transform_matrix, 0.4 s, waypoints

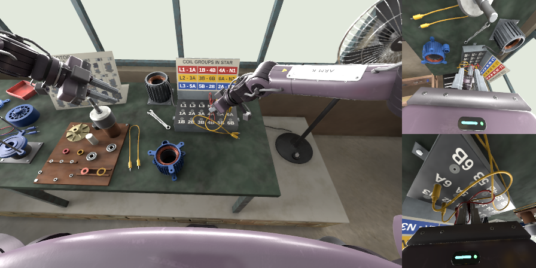R 626 -29 72, 35 47 -81, -79 61 0, 7. L 507 287 240, 28 -61 -74, 95 10 28, 24. Base. Head 2 55. Camera 127 4 588, 58 2 -82, 4 -100 0
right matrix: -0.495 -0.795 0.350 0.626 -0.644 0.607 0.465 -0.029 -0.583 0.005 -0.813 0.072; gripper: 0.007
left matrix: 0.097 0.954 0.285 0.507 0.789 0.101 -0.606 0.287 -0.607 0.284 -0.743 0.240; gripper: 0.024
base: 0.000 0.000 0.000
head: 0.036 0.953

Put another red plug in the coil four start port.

right matrix: -0.490 -0.797 0.354 0.628 -0.646 0.605 0.466 -0.029 -0.586 0.000 -0.811 0.072; gripper: 0.021
left matrix: 0.097 0.954 0.284 0.507 0.789 0.100 -0.606 0.287 -0.606 0.283 -0.743 0.239
head: 0.037 0.953
